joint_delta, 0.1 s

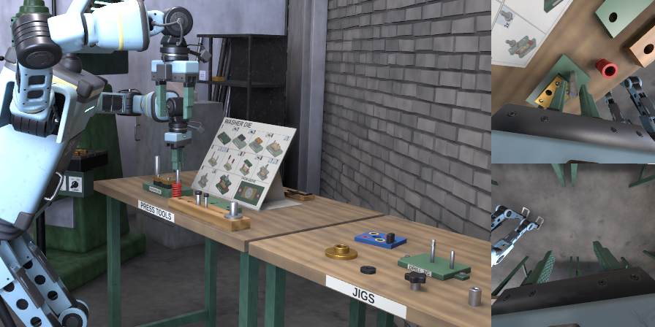R joints 12 125 26 93 124 -97 -30, 429 -455 369, 0 -1 -100, 73 -68 1, 74. L joints 104 65 -80 122 -94 93 -151, 419 300 111, 0 0 -100, -47 -88 0, 25. Torso joints 422. Base. Camera 477 -2015 514, 8 98 -17, 100 -7 2

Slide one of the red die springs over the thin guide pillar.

R500500500499500500499500 L527490522500533535511500 B500500500
